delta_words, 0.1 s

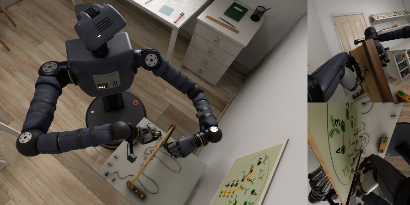R 101 808 233, 94 21 26, -21 98 -6, 7, tips 18 31 106, 18 63 108, 6 44 74, -10 40 66, -22 39 59. L 123 812 182, -77 64 -8, 54 71 46, 0, tips 18 -37 106, 19 -51 107, 7 -44 68, -10 -41 60, -21 -41 55. Base. Camera 1791, 8 89 44, 100 -9 0

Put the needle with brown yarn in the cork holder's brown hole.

R right 0 open 1t500500500i500500500m500500500r500500500l500499499 L right 0 open 1t501497499i500502499m500500500r500500500l500500499 B500500500
